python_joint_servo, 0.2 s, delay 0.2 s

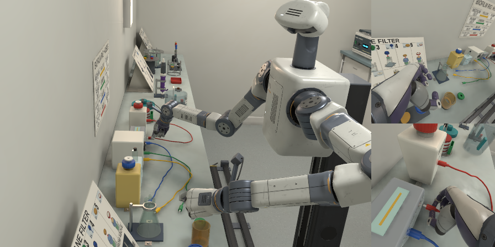R joints 21 29 28 59 4 -64 67, 529 -652 29, 38 23 -90, -3 -97 -26, 2, tips 18 34 106, 18 57 108, 6 45 62, -10 44 56, -22 42 51. L joints 60 97 -89 127 132 -19 -9, 379 261 243, -12 -70 -71, -99 17 0, 21, tips 17 -22 106, 17 -72 107, 6 -44 74, -10 -40 66, -21 -39 60. Torso joints 781. Base. Camera 515 1228 870, -8 -93 -37, -100 6 6
right.servo_j([0.360, 0.508, 0.481, 1.034, 0.074, -1.111, 1.171])
right.gripper.move(0.002)
right.move_thumb(0.018, 0.034, 0.106)
right.move_index(0.018, 0.057, 0.108)
right.move_middle(0.006, 0.045, 0.062)
right.move_ring(-0.010, 0.044, 0.056)
right.move_little(-0.022, 0.042, 0.051)
left.servo_j([1.043, 1.695, -1.559, 2.210, 2.304, -0.337, -0.152])
left.gripper.move(0.021)
left.move_thumb(0.017, -0.022, 0.106)
left.move_index(0.017, -0.072, 0.107)
left.move_middle(0.006, -0.044, 0.074)
left.move_ring(-0.010, -0.040, 0.066)
left.move_little(-0.021, -0.039, 0.060)
torso.move(0.781)
base.move(0.000, 0.000, 0.000)

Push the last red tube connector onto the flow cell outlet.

right.servo_j([0.381, 0.510, 0.473, 1.011, 0.067, -1.105, 1.172])
right.gripper.move(0.001)
right.move_thumb(0.019, 0.046, 0.100)
right.move_index(0.022, 0.044, 0.100)
right.move_little(-0.022, 0.043, 0.050)
